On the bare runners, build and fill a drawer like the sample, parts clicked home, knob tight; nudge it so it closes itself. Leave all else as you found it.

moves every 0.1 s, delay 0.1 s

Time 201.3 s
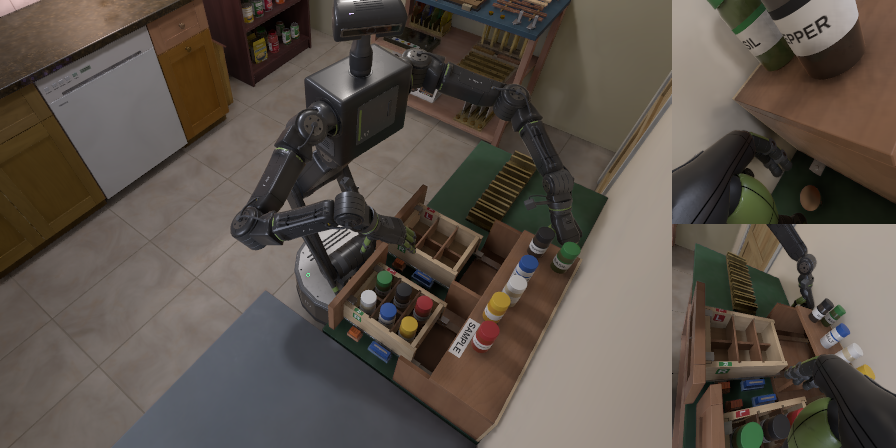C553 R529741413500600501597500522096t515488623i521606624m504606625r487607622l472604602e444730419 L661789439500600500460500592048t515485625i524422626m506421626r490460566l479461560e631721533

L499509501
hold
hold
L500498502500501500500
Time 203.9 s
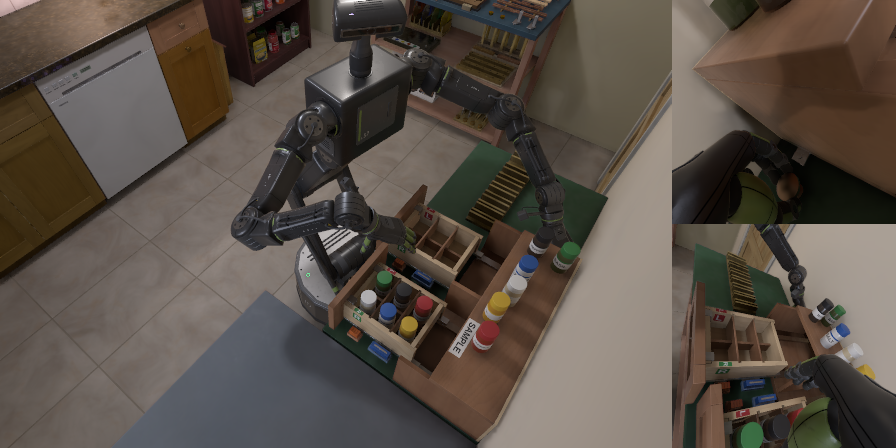C553 R529741413500600501597500522096t515488623i521606624m504606625r487607622l472604602e444730419 L661799439500600499461501592023t516469625i523429625m503432624r490460566l479461560e630727532

Lt499488497
hold
hold
hold
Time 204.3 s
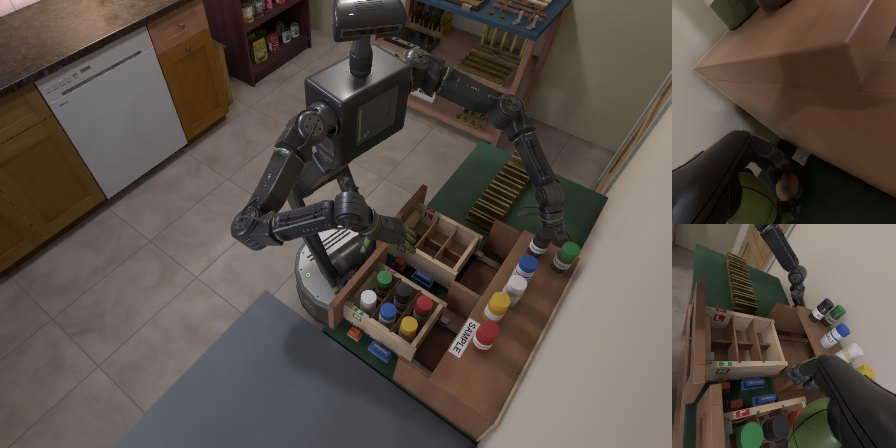C553 R529741413500600501597500522096t515488623i521606624m504606625r487607622l472604602e444730419 L661799439500600499461501592023t514468625i523429625m503432623r490460566l479461560e630727532

hold
L499499501
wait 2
L499492502
L499484504
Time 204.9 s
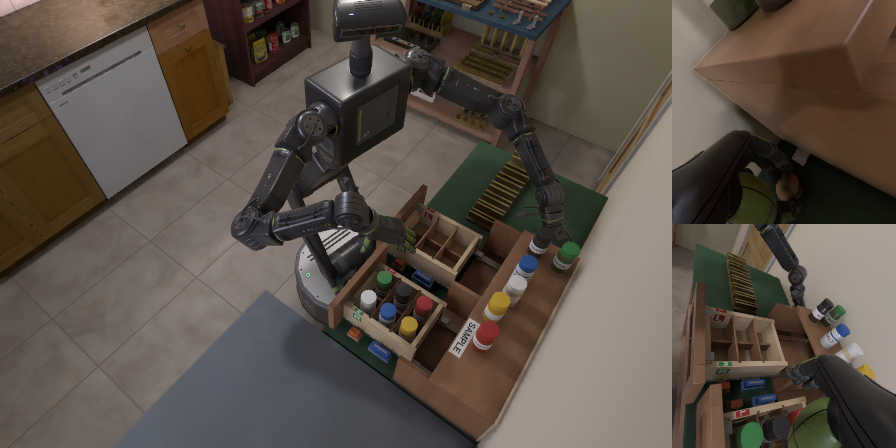C553 R529741413500600501597500522096t515488623i521606624m504606625r487607622l472604602e444730419 L660798439500600499461501592023t514469625i523429625m503432623r490460566l479461560e630727532

L499478515
L497476529500500501500e514482532
L497478541e514482545
L496481548e512484548
